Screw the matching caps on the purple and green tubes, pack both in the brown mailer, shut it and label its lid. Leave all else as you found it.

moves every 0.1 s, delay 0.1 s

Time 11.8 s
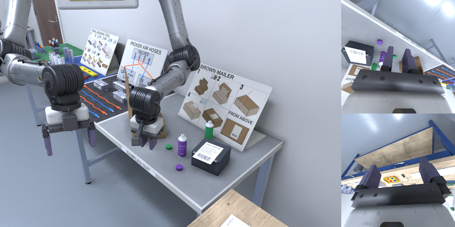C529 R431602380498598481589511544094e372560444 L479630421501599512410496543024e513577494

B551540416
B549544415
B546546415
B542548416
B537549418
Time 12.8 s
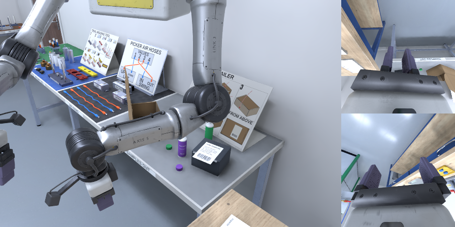C529 R392602357487598486598511484094e379560443 L455630362508599508451496587024e523577401

B513539438
B509536442
B506532447
B505528453
B503524459
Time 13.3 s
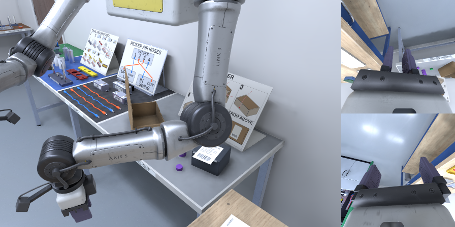C529 R382602364484598490592511462094e390560450 L444630354510599506473496596024e518577373

B501520465
B501516472
B501512478
B500509485
B500505492
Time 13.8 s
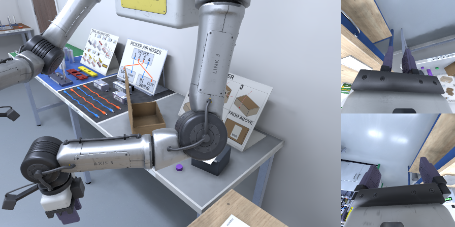C529 R378602369483598491588511453094e395560454 L439630353510599505483496598024e515577365

hold
hold
hold
hold
hold
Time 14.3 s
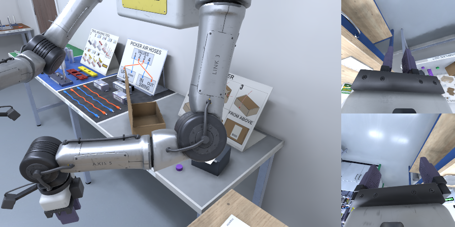C529 R378602369483598491587511452094e395560454 L439630353510599505483496599024e514577364

hold
hold
R506498509500500500496 L507502508503497500526
R513495520 L515505517505495499500
R523495533499501500500 L525508530502494499500
R531495539498502499500 L530508538498494499500
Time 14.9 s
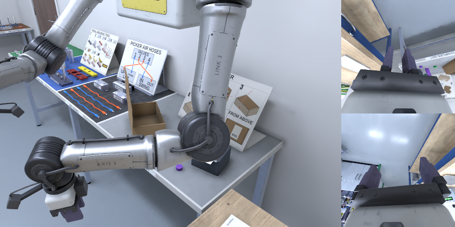C529 R381601373483598491587511452094e395562459 L442631357511599509480493598024e517579366

R539496544498503498500 L534508545496495499500
R543498544497504498496 L535506547496496500500
R544500543496505498500 L534504548496497500500
R545502542495506498496 L534504549497497501500
R546504540494507497500e522514543 L533504549498497501500
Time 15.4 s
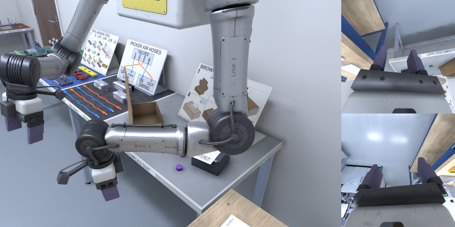C529 R401598396484598486584506447086e401573481 L459634380510599504471499596050e536583379

R547506540493508496496 L534504550498498501500
R547508539492510495500 L533504549498498502500
R547509538492511494496 L533505549499498502500
R548510537491512493500 L534507548499498502500
R547512536490513492496 L535509547499498502500
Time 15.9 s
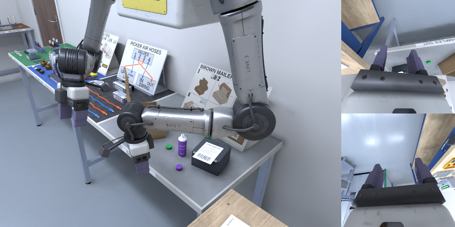C529 R426602417489596475574491433074e417579506 L477636407507600501467501594050e554582394

R548514536489514490500e538492557 L536512547499498503500
R548514535488516489496e538485558 L537515544500498503500
R547516535487517487500 L537519540500498503500
R548517535487518484496 L536523535500498502500
R547519534487519481500 L531526528500498502500
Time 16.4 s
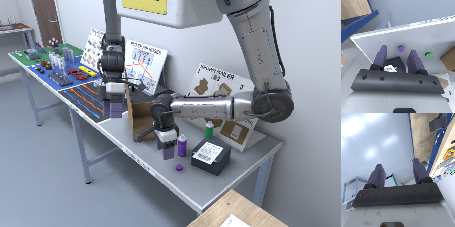C529 R452609437497590457548463421066e438573537 L497644432502600500463501593050e570576407

R547520533487520479496 L524526519e508495505
R546521532486521476500 L514524510
R545523532486522473497 L506521502
R544525532486522470500 L501512500
R545526531486523468500
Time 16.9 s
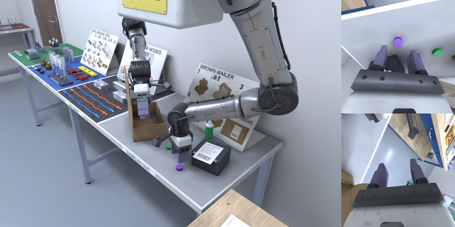C529 R477620455512575435495435424055e459555560 L507657441500600500461500592050e574574411

R543527528485524465500
R541529527485524463500 L500500500
R536530525485525463500e507517484
R533531522486525463500e512524474
R529529516487523466500
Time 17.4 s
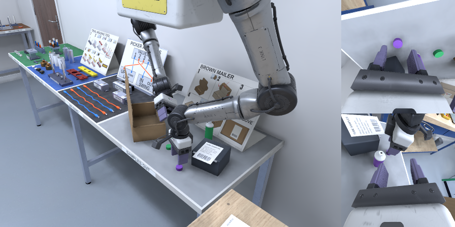C529 R500636471516543411425447461055e469554560 L507658441500600500461500592050e573574411

R522528511489521471500
R517527506491518475500
R513526500492515478500
R507523492494511484500
R502518485497506492500
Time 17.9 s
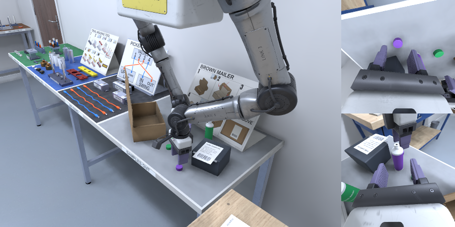C529 R512651477497520402400492501055e479569537 L508658441500600500461500592050e573574411

R500512485499502497500
R500506492
hold
hold
hold
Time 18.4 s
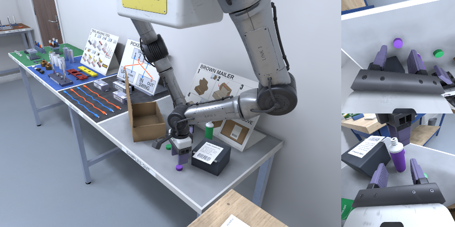C529 R512656472493517402400501507055e482574525 L507658441500600500461500592050e573574411

R499505491 L500508499
R498509483 L500517500
R498508474 L499522499
R498505473 L500522500
R498503478 L500519501
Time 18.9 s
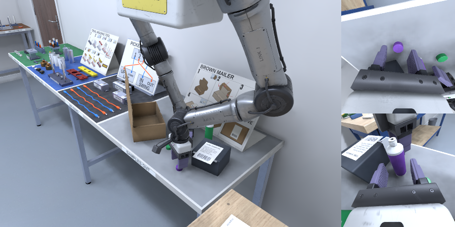C529 R512659465493517402400500507055e482576519 L507664441500600500461500592050e571575412

R498501483 L500514500
R499500492 L499507500
R500500498
hold
R500500500500500500496 L501500500500500500496
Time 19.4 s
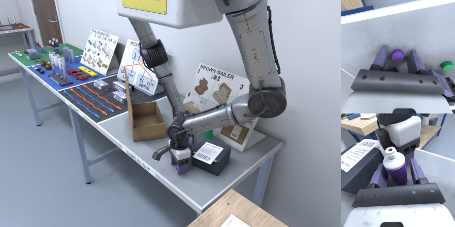C529 R511659458493517402400500507055e482577516 L507670441500600500461500592050e567577413

hold
hold
R500500500500500500496
R500500500500500500496
R500500500500500500496 L500500500500500500496
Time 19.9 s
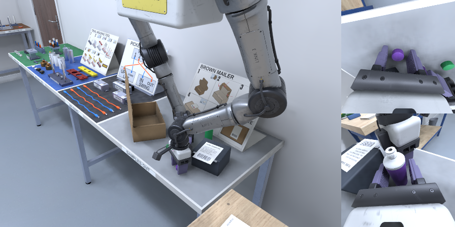C529 R511659458493517402400500507047e482577516 L507671441500600500461500592046e568577413

R500500500500500500496
R500500500500500500496 L500500500500500500496
R500500500500500500496
R500500500500500500496 L500500500500500500496
R500500500500500500496
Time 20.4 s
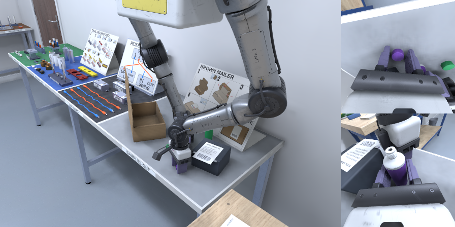C529 R511659458493517402400500507036e482577516 L507671441500600500461500592035e568577413

R500500500500500500496 L500500500500500500496
R500500500500500500496
L500500500500500500496
R500500500500500500496
L500500500500500500496
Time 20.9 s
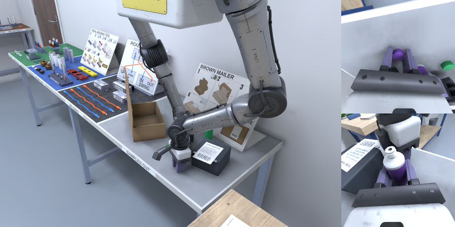C529 R511659458493518402400500507033e482577515 L507671441500600500461500592027e568577413

R500500500500500500505
L500500500500500500496
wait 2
L500488500
L499474499500497500500
L497462496501481499500e519490506
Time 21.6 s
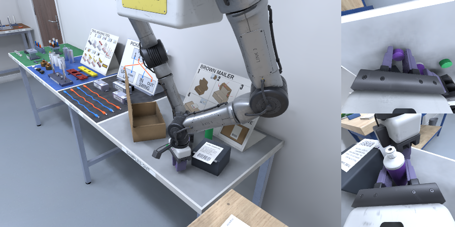C529 R511659458493517402400500507033e482577515 L507667441500600500461500592026e569576412

L493454494502464499500
L494452504501454499500
L497454518499450499500
L503459533498450499500e513466567
L508464540498452500500e511459567
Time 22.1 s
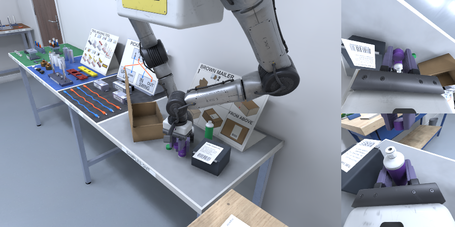C529 R511659458493517402400500507033e482577516 L505643445501600502409500542026e579567428

L513473541498458500500e508457559
L514484536498467500500e506467538
L510500522499480500500e503489511
L504512509500492501500e499504497
L501511501500498500500e498505496
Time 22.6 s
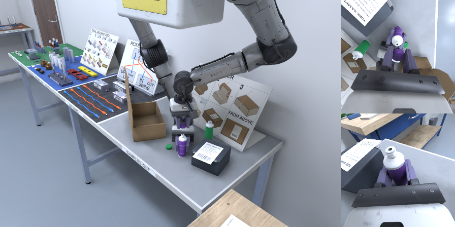C529 R511659458493518402400500507033e482577516 L511635462500600500401500484026e583550452

L501504501
hold
hold
L500506500
L500512500
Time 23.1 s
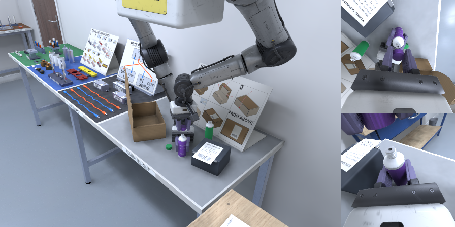C529 R511659458493518402400500507033e482577516 L511637462500600500401500483026e582552451

L500513500
L500511500
L500510500
L500509500
L500508500
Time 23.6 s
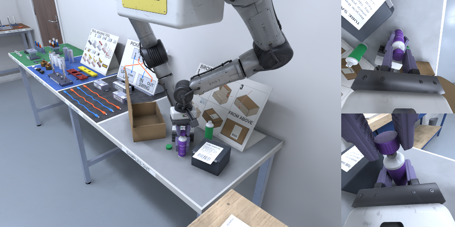C529 R511659458493518402400500507033e482577516 L511644462500600500401500484026e580554450

L500507500
L500504500
hold
hold
L500501500500510500500
L500501500500527500500
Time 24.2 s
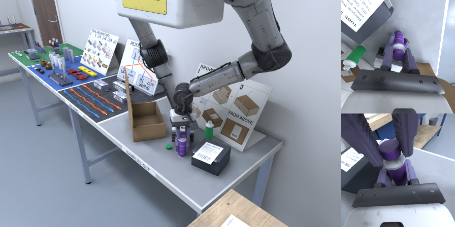C529 R511660458493518402400500507033e482577516 L511646462500600500401500485026e579556449

L500500500500540500500
L500500500500544500500
L500501500500545500500
L500501500501545500500
L500501500501544500500
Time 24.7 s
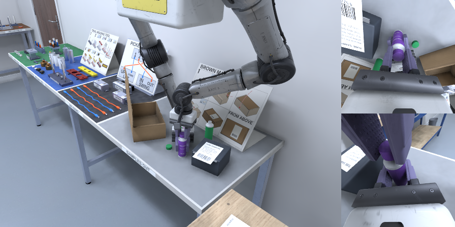C529 R511659458493518402400500507033e482577516 L511646462500600500418500557026e579565433

L500501500500544500500
L500501501500544500500
L500501500500544500500
L500502500500544500500
L500501500500544500500
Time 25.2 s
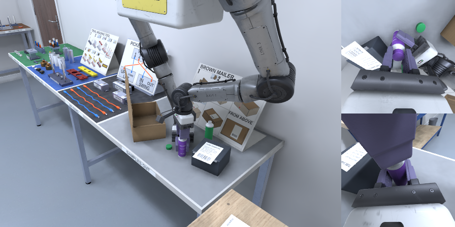C529 R511660458493518402400500507033e482577516 L511646462500600500478500598026e576571421

L500501500501544500500
L500501500501544500500
L500501500500544500500
L500501501500544500500
L500501500500544500500
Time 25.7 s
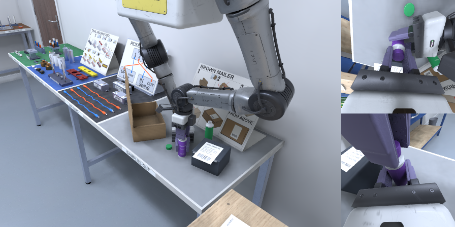C529 R511660458493518402400500507033e482577516 L511646462500600500558500582026e568577408

L500501500500544500500
L500501500500544500500
L499501501501544500500
L499501500500544500500
L500501500500544500500
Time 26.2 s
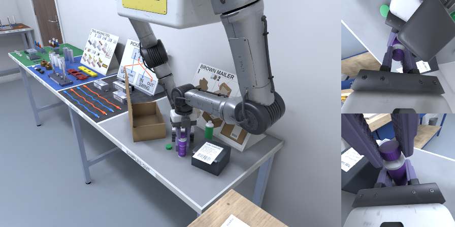C529 R511660458493518402400500507033e482577516 L511646462500600500599500512026e557582396

L500501501500544500500
L500501500500544500500
L499501500500544499500
L499501500500544499500
L499501501500544500500
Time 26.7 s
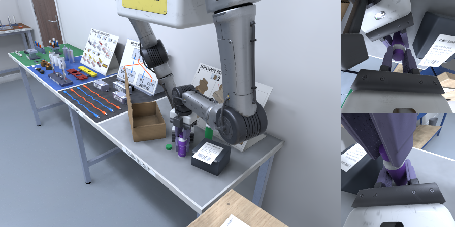C529 R511660458493518402400500507033e482577515 L511646462500600500570500429026e539584387

L500501501500544500500
L500501501500544500500
L500501500500544500500
L500501500500544500500
L499501500500544500500
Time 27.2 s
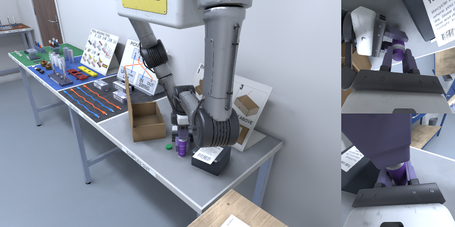C529 R511660458493518402400500507033e482577515 L511646462500600500503500400026e524584383

L499501501500544500500
R500499501500500500500 L499501501500544500500
L500501501500544500500
L500501500500534500500
L500501500500517500500
